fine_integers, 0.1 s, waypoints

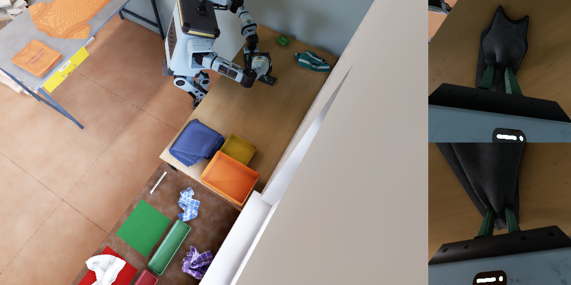R 543 -257 19, 22 -18 -96, 65 76 0, 25. L 451 -45 17, 0 1 -100, 100 -9 0, 25. Base. Camera -30 -1452 1725, 4 39 -92, 99 -17 -3
54304,-25683,1914,9895,26894,-1404,2498,45089,-4469,1706,-23140,-21186,-108,2471,0,0,0

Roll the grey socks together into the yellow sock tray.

54340,-25693,1836,9948,26765,-1548,3098,45102,-4464,1640,-23135,-21206,-48,3071,27,32,3
